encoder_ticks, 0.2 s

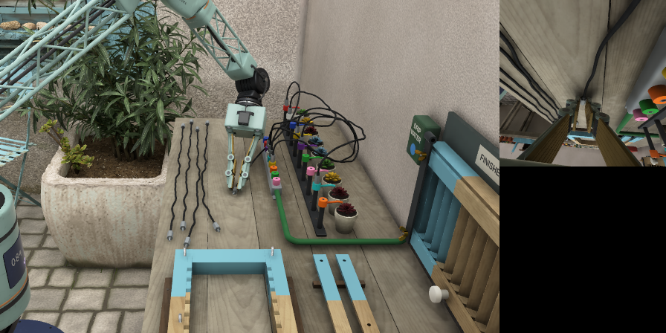R joints -27 50 90 -34 76 -30, 747 154 28, -16 -69 -71, 97 -23 0, 14. Torso joints 38. Base. Camera 659 -1164 756, 9 89 -45, 100 -7 5
1745,2618,3071,1661,2907,1701,14,38,0,0,2048

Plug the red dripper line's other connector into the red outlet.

1747,2602,3078,1665,2902,1709,8,38,0,0,2048
